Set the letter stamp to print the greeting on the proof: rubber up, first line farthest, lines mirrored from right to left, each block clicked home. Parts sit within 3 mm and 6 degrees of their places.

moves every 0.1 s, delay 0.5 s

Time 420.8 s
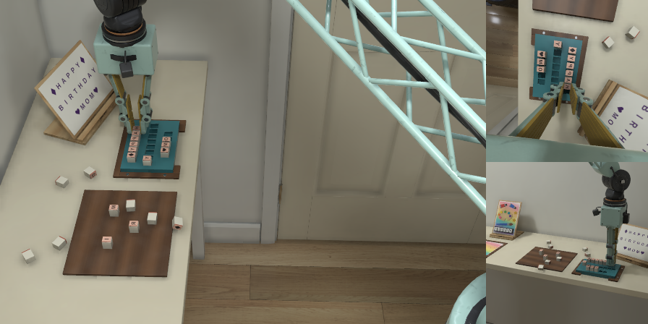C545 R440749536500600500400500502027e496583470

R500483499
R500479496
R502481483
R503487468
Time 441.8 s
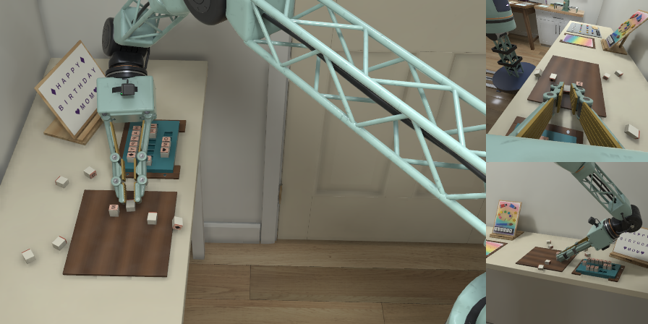C545 R443750483507557418400500491017e493626481

R499481500503496501500
R498481500506492501500
R497486500508487500500
R497495500510484501500
R496500500511483502500
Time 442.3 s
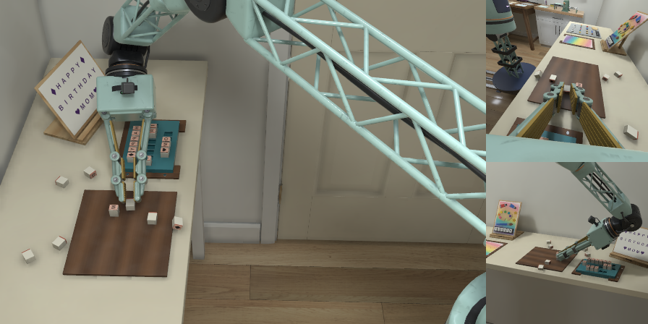C545 R442747483507557418400500491017e494623481

R497500500511483503500
R496500500511483504500
R496500500511483505500
R496500500511483505500
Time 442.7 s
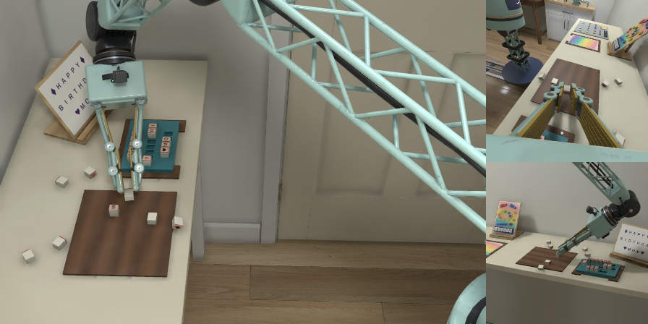C545 R441742483518566427403499476017e489613475

R496500501511483506500
R496500500510483506500
R496499500510483507500
R496499500510483507500
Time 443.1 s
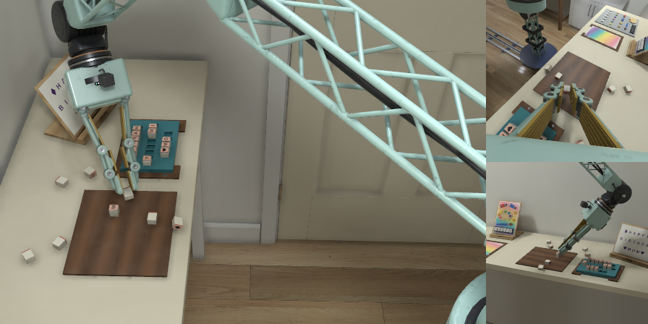C545 R440742483529577443412499453017e482604466

R496499500509483508500
R495499500508484509500
R496499501507484509500
R496499500506484509500
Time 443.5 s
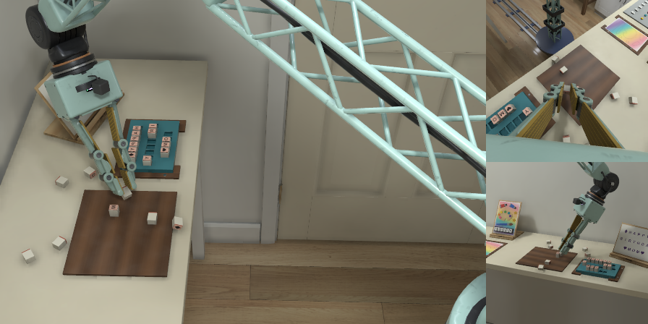C545 R438742483533586462426499433017e478592457

R496500500506484510500
R496499500505484510500
R496499500504484510500
R495499500504484511500
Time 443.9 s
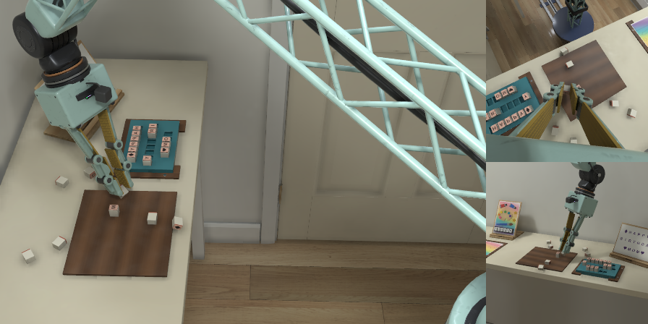C545 R437742483529593480445499417017e477579449

R496499500503484511500
R496498500502484511500
R496500500501485511500
R496500500501485511500
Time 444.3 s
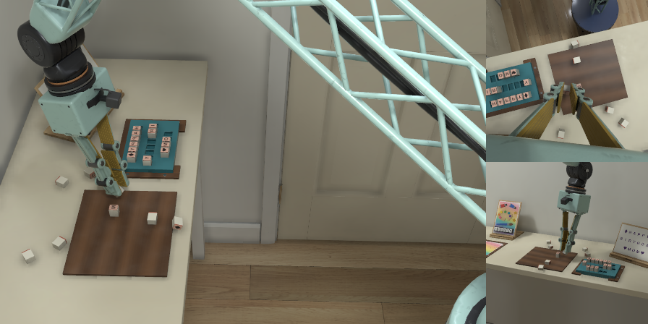C545 R435742483519598493467499406017e479568443

R496499500500484511500
R496499500499485511500
R496499500498486510500
R497500499497487509500
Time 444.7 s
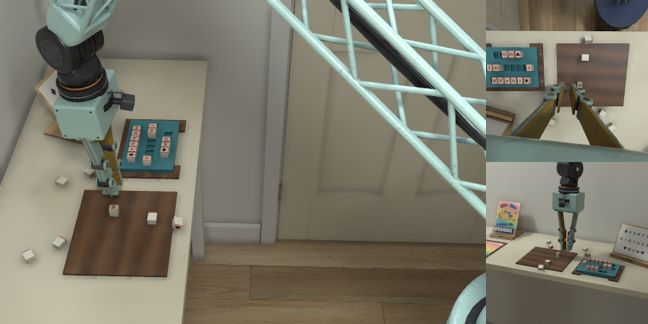C545 R433742483506600499488500401017e482562442

R497500500497487509500
R497500500497487509500
R496500499497487509500
R496500499496487509500
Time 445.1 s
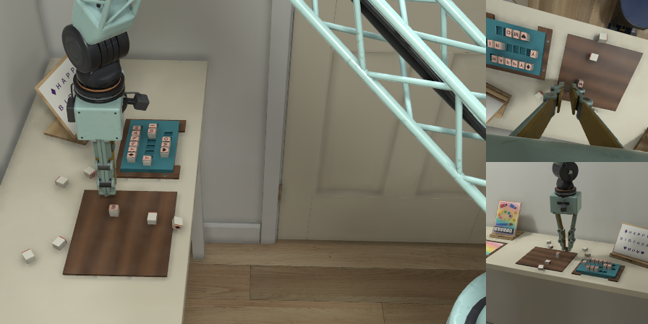C545 R431742483489599499513500401017e488557444

R496500500495486510500
R495499500494485511500
R495499500493484511500
R495499499493484510500
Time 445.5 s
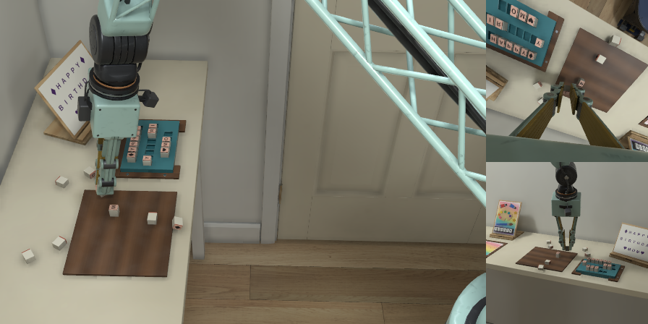C545 R430742482478597493532500405017e492557449

R496500499492483510500
R495500499492483510500
R496504499491485509500
R496510498491486507500
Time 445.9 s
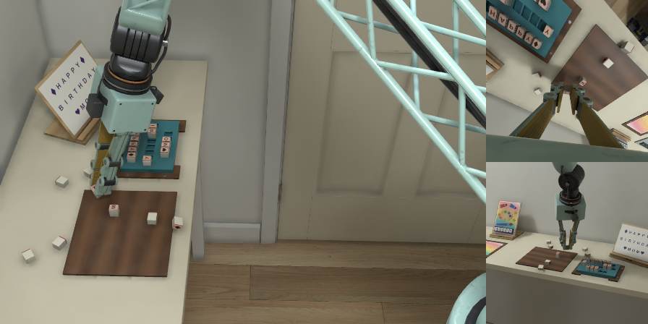C545 R428741482468593481552500415017e496561457

R497514500494490506500
R499514500
R501510499
hold
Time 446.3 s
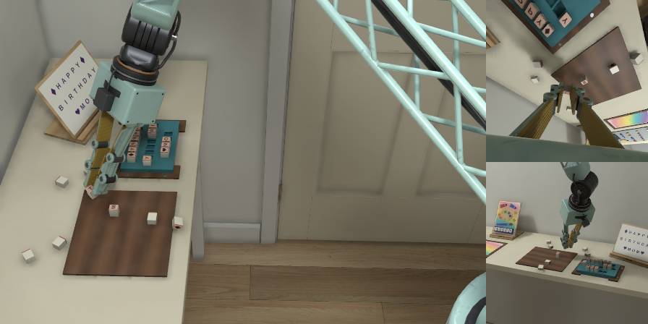C545 R427741482464587465569500428017e499567463

hold
R500500500500500499500
hold
R499500500
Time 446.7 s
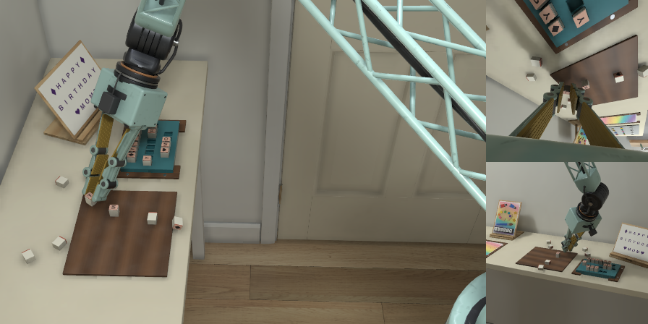C545 R426747482463581455577500437017e498579470

hold
R500503500
R500506500
R500507500
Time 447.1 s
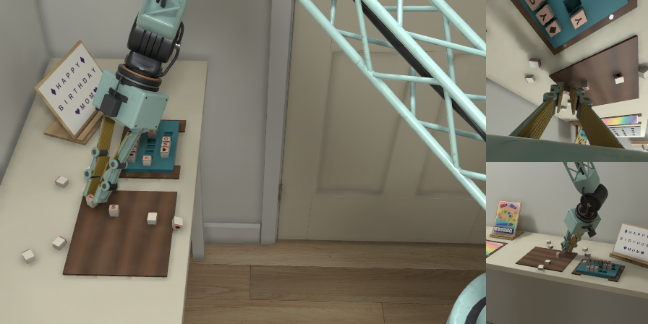C545 R426747482464582455577499436017e498579470

R500504500500500500510
hold
hold
R500500500
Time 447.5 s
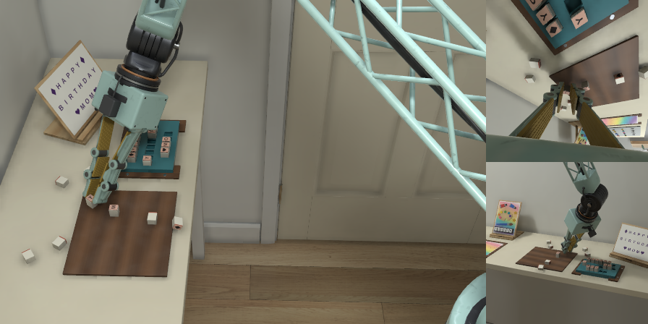C545 R426749482464582455577499436017e498580471

hold
R499500499502500499500
R499499498505500497500
R498498496508500494500
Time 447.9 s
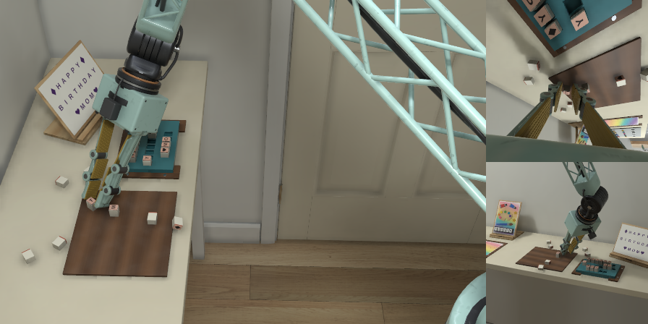C545 R426750482464582455577499436027e498581471

R497497496511500490500
R495497495513500489500
R495496494514500488500
R496498495514500488500
R495498495515500488500
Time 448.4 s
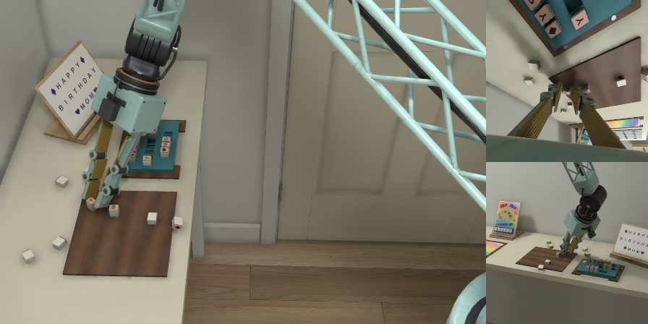C545 R426750481465584458577500436027e497579469

R495500494514500488500
R495500494514500488500
R496500496512500490500
R497499497510500492500
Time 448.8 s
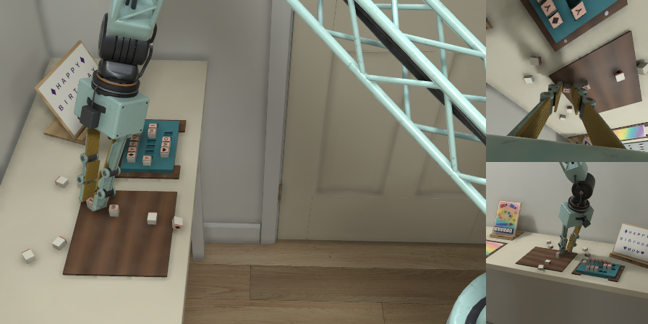C545 R424748479479594474577500436027e488569455

R498500499506500495500
R499502500
R500503500501499499500
hold
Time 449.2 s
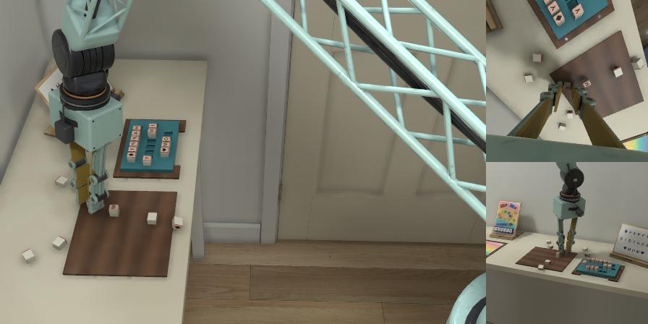C545 R422748477494600492577500436027e479566442

hold
hold
hold
hold
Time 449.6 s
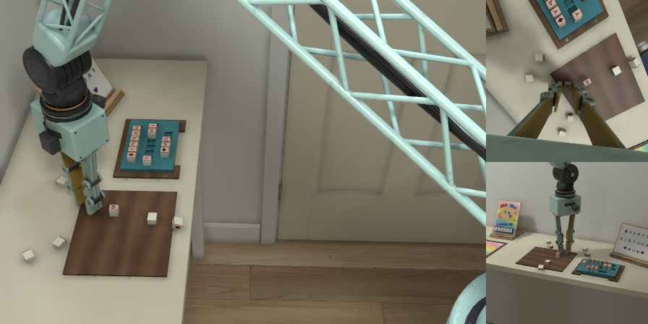C545 R422749477500600499576500436027e477567439

hold
R500500499501499500482
hold
hold
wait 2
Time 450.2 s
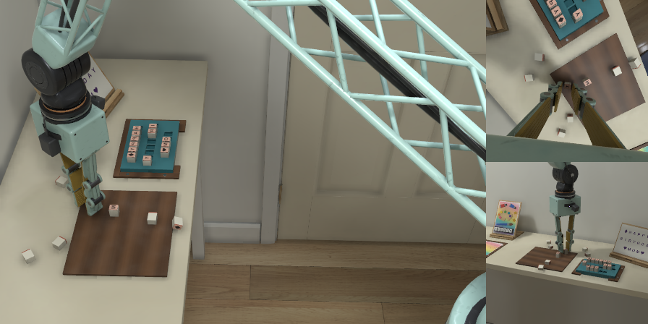C545 R421749476500600499577500436027e477567438

hold
R500499501
R500493500
R501486502499499500500
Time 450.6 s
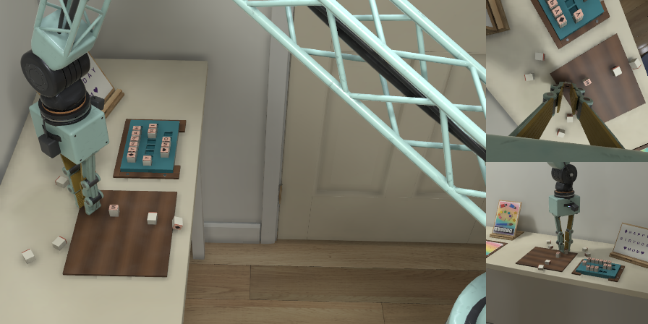C545 R421749476500600500578500437018e476567438

R506480510500496500500
R512480521500492500500
R519487534499487500500
R524495544499483499500
R526501548500482499500
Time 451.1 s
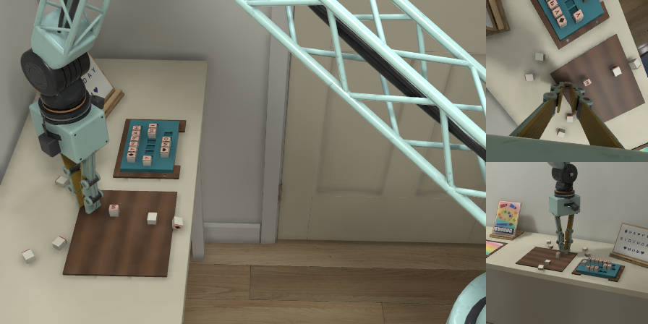C545 R421748476500600500578500437017e477566438

R526501548501482500500
R526500548501481500500
R526500549501481500500
R527500548501482500500
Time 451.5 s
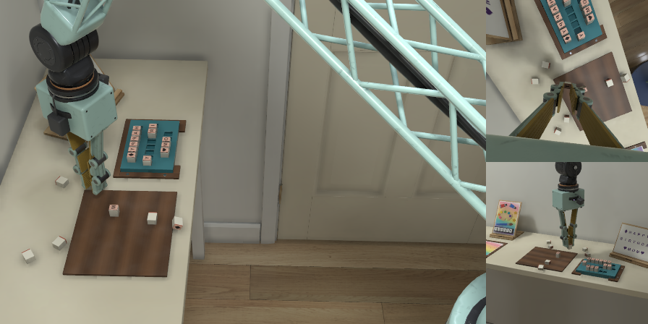C545 R426740484499600500585501447017e483561441

R525501546502483500500
R518503533502487500500
R510504519502493500500
R503507507502497499500
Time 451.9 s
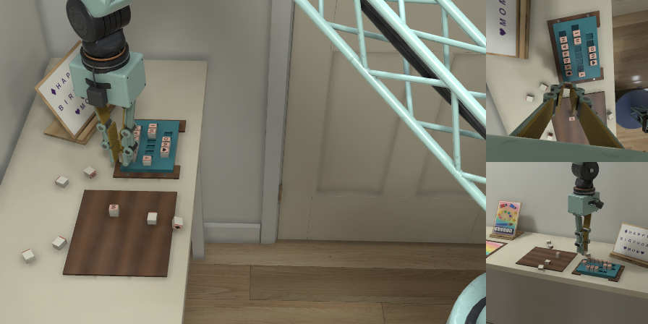C545 R437740505500600499596500472017e492564454

R500509501
R499509499
R500507500
R500504500
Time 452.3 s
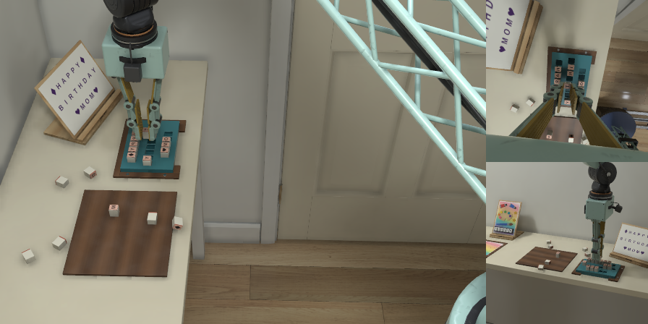C545 R448741524499600498600501497017e500569466

R500502500
hold
hold
R500502499
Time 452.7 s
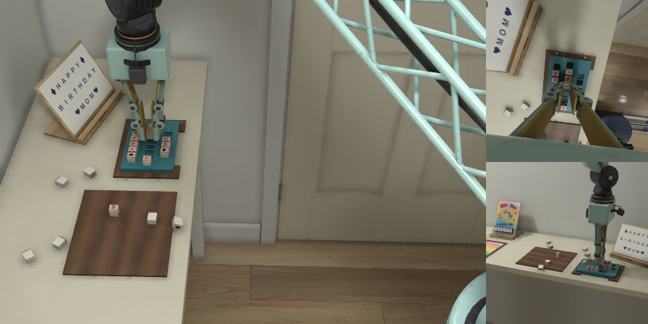C545 R449744525501600500600499499017e499571466

R500504499500501501500
R499504500
R499503500
hold
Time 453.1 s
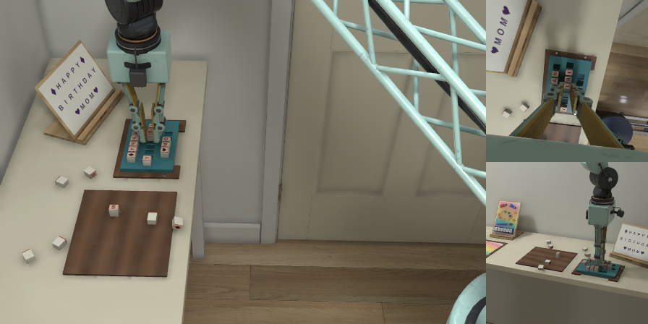C545 R449745525500600500600500499017e499571467

R500501499
R501501499
R501501500
R501502501
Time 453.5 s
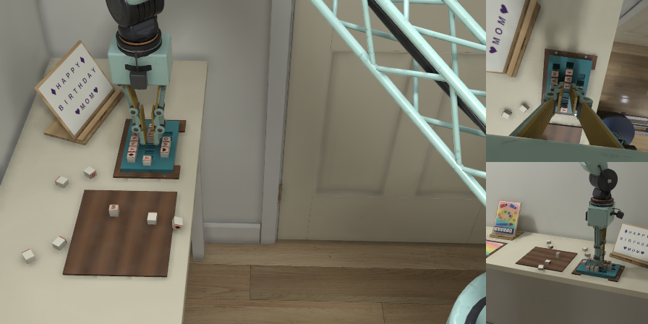C545 R448746525500600500600500498017e499572467

R500504501
R499508500
R499511500
R500512500
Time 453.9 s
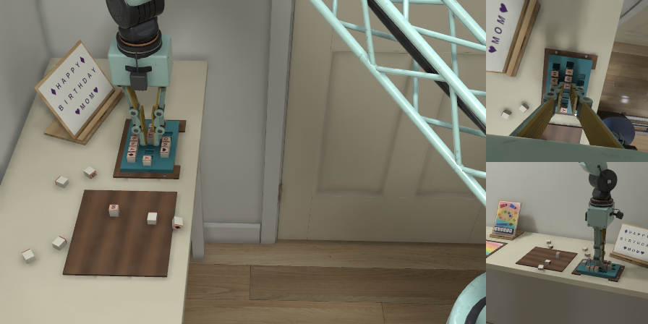C545 R449747525499600500600501498017e499572467

hold
hold
R500507500
R500504500499500500510
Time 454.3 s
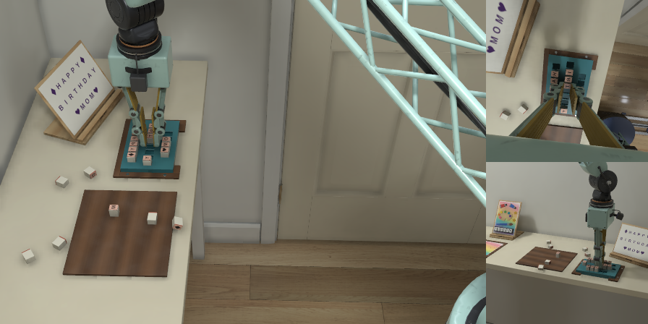C545 R449748525500600500600500498017e499573467

R500503500500500500506
hold
R500502500
R500501500499500500500
R500496500
